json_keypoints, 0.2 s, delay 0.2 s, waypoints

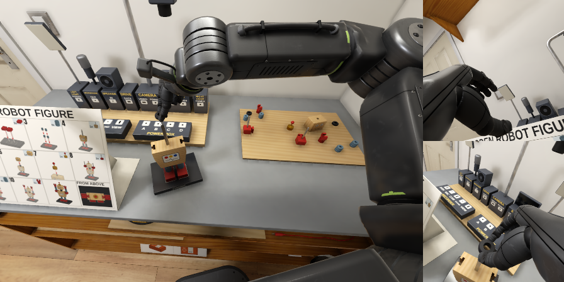R 466 31 1100, -4 42 -91, 99 11 1, 12, tips 14 21 105, 13 53 106, 5 37 56, -8 35 51, -18 34 46. L 461 363 1183, 78 -19 -59, -62 -13 -77, 50, tips 13 -8 104, 17 -71 106, 3 -70 105, -11 -71 102, -23 -72 92. Base. Head -12 48. Camera 130 -15 1352, 65 -14 -74, -21 -98 0
{"right": {"points": [470.6, -18.9, 1208.9, 449.8, 29.6, 1099.9, 481.4, 33.1, 1100.1], "thumb": [14.2, 20.7, 105.0], "index": [12.7, 53.2, 105.6], "middle": [5.3, 37.1, 56.5], "ring": [-8.1, 34.5, 50.8], "little": [-17.6, 34.0, 46.0]}, "left": {"points": [366.7, 385.3, 1254.1, 439.0, 358.4, 1155.8, 482.1, 367.4, 1209.7], "thumb": [12.5, -8.1, 104.3], "index": [17.4, -70.7, 105.6], "middle": [3.2, -69.8, 104.8], "ring": [-10.6, -70.7, 102.2], "little": [-23.1, -72.0, 91.7]}, "base": [0.0, 0.0, 0.000], "head": [-0.217, 0.837]}

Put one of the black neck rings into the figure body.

{"right": {"points": [470.0, -17.5, 1187.2, 455.4, 31.9, 1078.4, 475.7, 34.0, 1078.5], "thumb": [13.2, 26.8, 104.0], "index": [13.8, 45.9, 103.7], "middle": [5.2, 37.4, 56.4], "ring": [-8.3, 33.8, 51.2], "little": [-17.4, 34.0, 46.1]}, "left": {"points": [367.3, 385.6, 1254.8, 438.8, 358.5, 1156.0, 482.3, 367.4, 1209.5], "thumb": [12.5, -8.2, 104.2], "index": [17.9, -70.8, 105.6], "middle": [3.2, -70.3, 105.3], "ring": [-10.6, -71.0, 102.2], "little": [-22.9, -71.0, 91.6]}}
